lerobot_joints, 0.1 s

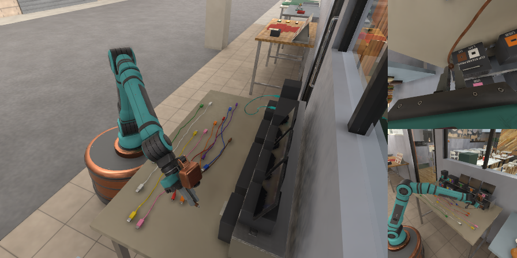R joints 53 20 87 35 34 -49, 674 -702 110, 65 -33 -69, 45 89 0, 11. Camera 773 -1183 783, -17 79 -60, 98 22 1
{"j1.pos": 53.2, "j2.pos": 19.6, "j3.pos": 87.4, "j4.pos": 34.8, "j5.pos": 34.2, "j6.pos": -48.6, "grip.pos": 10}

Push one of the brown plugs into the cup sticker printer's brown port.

{"j1.pos": 54.0, "j2.pos": 22.1, "j3.pos": 83.7, "j4.pos": 41.9, "j5.pos": 42.0, "j6.pos": -61.6, "grip.pos": 0}
